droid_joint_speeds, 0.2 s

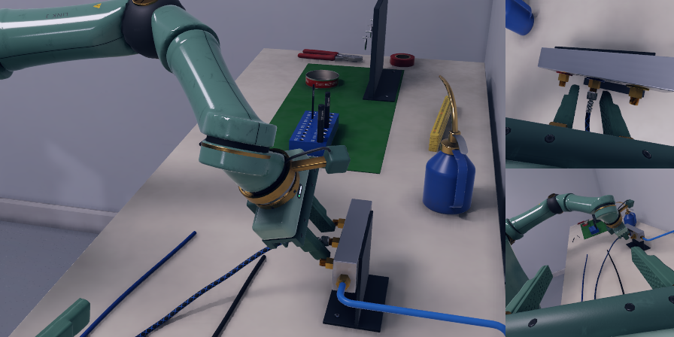R joints 27 38 20 117 -90 100 -66, 433 -249 238, 20 98 -7, 97 -21 -11, 110. L joints 112 9 -111 75 -144 106 22, 651 123 89, 44 43 -79, -8 -86 -51, 30. Torso joints 250. Camera 701 -674 568, -16 89 -43, 99 17 -1

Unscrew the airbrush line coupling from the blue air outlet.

[0.00, 0.00, 0.00, 0.00, 0.00, 0.00, 0.00, 0.00, 0.11, -0.78, -0.83, -0.49, -0.19, 0.49, -0.34, 0.73, 0.000]
